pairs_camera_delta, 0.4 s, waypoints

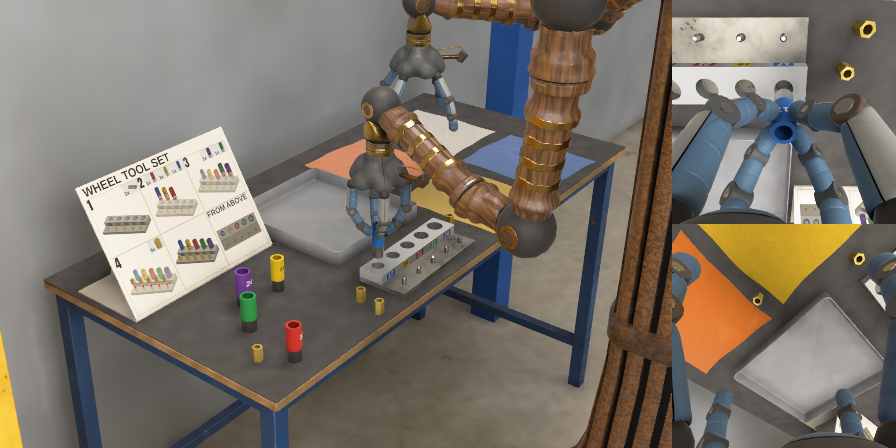R 196 -270 2471, 0 88 47, -63 37 -69, 195, tips 0 -110 179, 109 0 179, 0 109 179, -109 0 179. L 92 8 2180, 0 88 47, 13 47 -87, 20, tips 0 20 179, 20 0 179, 0 -20 178, -19 0 178. Base. Camera 1166, 0 -88 -47

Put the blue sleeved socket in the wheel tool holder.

R: position x=+0 y=+0 z=+0 rotation rx=+0.1 ry=+0.0 rz=+0.0 | L: position x=+1 y=+8 z=+3 grip=-14 thumb thumb_x=+0 thumb_y=-18 thumb_z=-10 index index_x=-27 index_y=+0 index_z=-16 middle middle_x=+0 middle_y=+25 middle_z=-15 ring ring_x=+25 ring_y=+1 ring_z=-15 | base forward=+0 left=+0 turn_left=+0.0
